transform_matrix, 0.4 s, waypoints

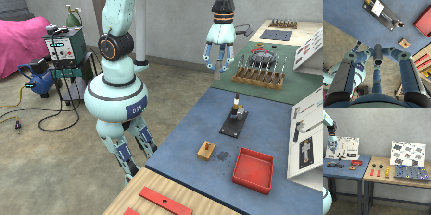R 430 73 236, 0 -1 -100, 21 -98 1, 17, tips 0 -15 146, 17 11 146, -13 7 145. Base. Camera 701 -571 518, -54 64 -55, 78 62 -4
matrix: 0.978 0.209 0.005 0.430 0.209 -0.978 -0.007 0.073 0.003 0.008 -1.000 0.236; gripper: 0.017; thumb: 0.000 -0.015 0.146; index: 0.017 0.011 0.146; middle: -0.013 0.007 0.145
base: 0.000 0.000 0.000

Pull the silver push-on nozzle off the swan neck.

matrix: 0.985 -0.174 0.000 0.388 -0.174 -0.985 -0.007 0.082 0.001 0.007 -1.000 0.158; gripper: 0.002; thumb: 0.000 0.007 0.133; index: -0.011 -0.008 0.126; middle: 0.012 -0.006 0.127
